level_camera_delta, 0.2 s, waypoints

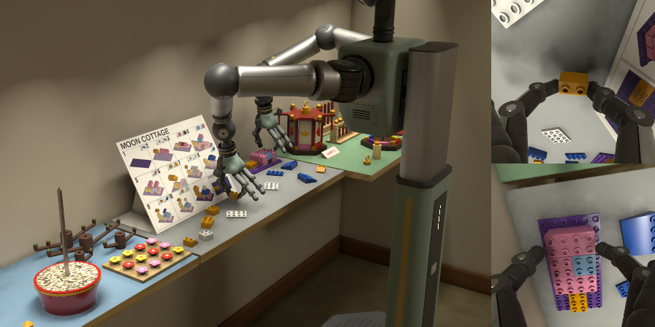R 94 754 2467, 11 99 12, 78 -2 -62, 58, tips 0 -42 145, 23 93 136, 0 34 146, -23 94 136. L -34 785 2022, 15 98 12, -84 6 54, 25, tips 0 22 144, 23 -98 133, 0 -20 146, -23 -98 133. Base. Camera 1603, 0 32 95, 100 0 0

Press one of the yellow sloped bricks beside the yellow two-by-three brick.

R520485478497521503489t500488500i500509493m500510501r500509493 L526486531500501500485t500468483i500506505m500545471r500506505 B500500500
